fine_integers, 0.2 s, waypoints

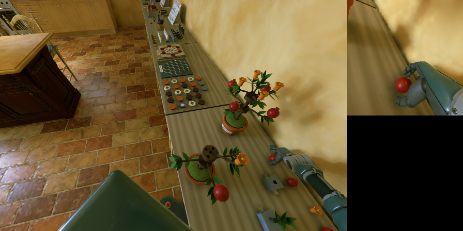R 657 -316 849, 0 0 -100, 99 -16 0, 66, tips 15 6 124, 24 87 125, 7 87 125, -10 41 66, -22 39 60. Base. Camera 116 37 1596, 50 34 -79, 56 -83 0
65714,-31600,84881,-23943,-20317,-47,6603,1509,609,12410,2412,8709,12527,666,8714,12538,-1018,4065,6639,-2166,3864,5975,0,0,0

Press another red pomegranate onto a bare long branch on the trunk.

65734,-31604,84897,-23948,-20314,-45,5559,1509,1309,12410,2412,8209,12527,666,8214,12538,-1019,4063,6646,-2138,3868,5983,3,-3,-4
